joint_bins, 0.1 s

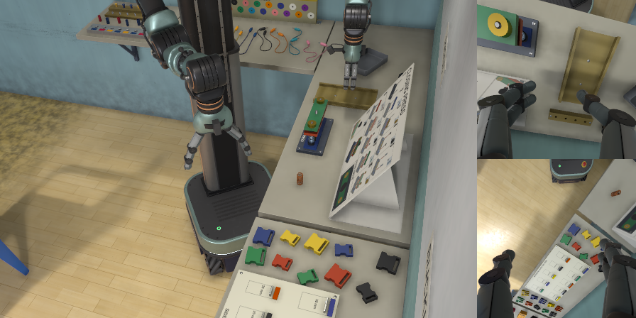R joints 45 -8 67 -6 -112 -87, 621 -170 322, 0 0 -100, 0 100 0, 126, tips 0 -75 146, 12 74 147, -12 74 147. L joints -46 61 120 43 -62 1, 226 405 140, 0 0 -100, -88 48 0, 63, tips 0 40 145, 12 -39 147, -12 -40 147. Torso joints 901. Base. Camera 1472 -334 1102, -71 18 -68, 31 95 -8

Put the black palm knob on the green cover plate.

128 128 127 128 128 128 255 128 128 128 128 128 128 128 128 128 127 128 123 130 132 132 127 128 128 128 128 128 128 128 128 128 128 128 128 128
